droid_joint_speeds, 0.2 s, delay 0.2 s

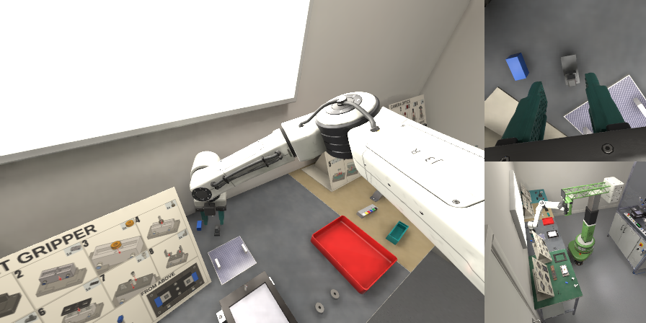R joints 36 93 -120 94 91 -60 -89, 891 -5 67, 0 0 -100, -56 -83 0, 44. Torso joints 517. Base. Head -36 36. Camera 514 144 595, 66 -47 -58, -58 -81 0

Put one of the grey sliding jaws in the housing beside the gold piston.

[-0.01, -0.12, -0.06, -0.04, -0.12, 0.06, 0.05, 0.53, 0.000, 0.000, 0.000, 0.00, 0.00, 0.00]
